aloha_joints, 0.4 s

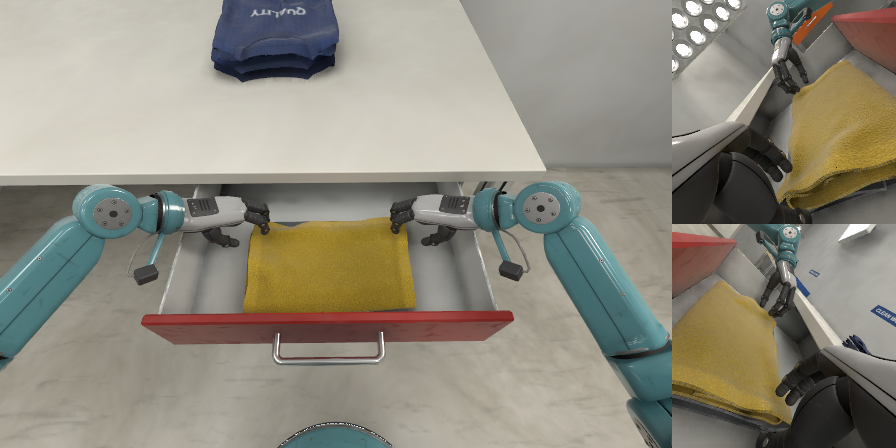R joints 28 29 -18 105 65 -66 -46, 513 -141 718, 18 20 -96, 37 89 26, 44, tips 15 18 125, 21 76 126, 4 77 126. L joints 30 40 -26 106 73 -55 -44, 510 163 718, 19 -20 -96, -39 88 -26, 43, tips 15 -18 125, 21 -76 126, 4 -76 125. Torso joints 179. Base. Head 0 56. Camera 197 0 1219, 56 0 -83, 0 -100 0
[0.520, 0.700, -0.453, 1.852, 1.266, -0.968, -0.763, 0.45, 0.015, -0.018, 0.125, 0.021, -0.076, 0.126, 0.004, -0.076, 0.125, 0.490, 0.504, -0.322, 1.835, 1.141, -1.147, -0.809, 0.46, 0.015, 0.018, 0.125, 0.021, 0.076, 0.126, 0.004, 0.077, 0.126, 0.179, 0.000, 0.000, 0.000, 0.001, 0.978]

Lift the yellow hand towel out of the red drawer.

[0.517, 0.743, -0.414, 1.961, 1.237, -0.997, -0.624, 0.52, 0.016, -0.015, 0.125, 0.021, -0.079, 0.126, 0.004, -0.079, 0.125, 0.493, 0.534, -0.294, 1.947, 1.112, -1.189, -0.677, 0.52, 0.015, 0.014, 0.125, 0.021, 0.079, 0.126, 0.004, 0.080, 0.126, 0.179, 0.000, 0.000, 0.000, 0.001, 0.977]
